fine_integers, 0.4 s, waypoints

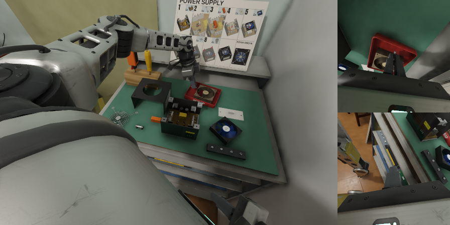R 231 -13 29, 17 76 -63, 86 20 47, 0. L 576 335 62, 16 -30 -94, 88 48 0, 5. Base. Head 44 51. Camera 95 53 506, 45 44 -78, 69 -72 0
23147,-1277,2930,-14001,-21823,-11595,0,57583,33476,6160,14472,24295,-2556,500,0,0,0,7655,8893

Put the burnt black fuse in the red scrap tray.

23145,-1277,2927,-14001,-21822,-11593,7,57584,33448,3427,14478,24292,-2556,0,-12,7,-1,7641,8882
